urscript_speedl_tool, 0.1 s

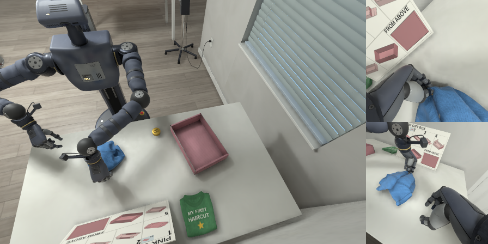R -593 808 364, 41 91 12, 35 -3 -94, 15, tips 14 26 124, 15 68 125, 7 44 74, -10 40 66, -21 39 59. L -361 862 222, -7 96 25, -24 -26 93, 0, tips 15 -38 124, 22 -52 126, 4 -50 125, -13 -51 122, -28 -53 110. Base. Camera 1677, 4 85 53, 100 -5 0

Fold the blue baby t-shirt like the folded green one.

speedl(in_tool([0.000, 0.000, 0.000, 0.00, 0.00, 0.00]), a=5) # right
rq_move(214) # right
set_thumb([0.000, 0.000, 0.000]) # right
set_index([0.000, 0.000, 0.000]) # right
set_middle([0.000, 0.000, 0.000]) # right
set_ring([0.000, 0.000, 0.000]) # right
set_little([0.000, 0.000, 0.000]) # right
speedl(in_tool([0.000, 0.000, 0.000, 0.00, 0.00, 0.00]), a=5) # left
rq_move(195) # left
set_thumb([0.004, 0.040, 0.003]) # left
set_index([-0.001, -0.034, 0.002]) # left
set_middle([0.000, 0.000, 0.000]) # left
set_ring([-0.006, -0.043, 0.002]) # left
set_little([0.000, 0.000, 0.000]) # left
set_base([0.000, 0.000, 0.00])
